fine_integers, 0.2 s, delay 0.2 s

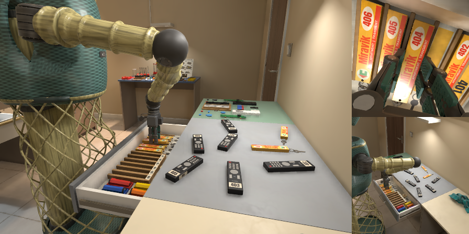R 420 64 728, -1 -1 -100, 13 99 -1, 30. Base. Camera 677 -1004 1214, -12 94 -31, 99 12 -1
42026,6373,72783,-2091,-31292,229,2971,0,0,0

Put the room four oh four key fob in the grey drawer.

41951,6478,72442,-2084,-31192,1125,2188,2,0,1
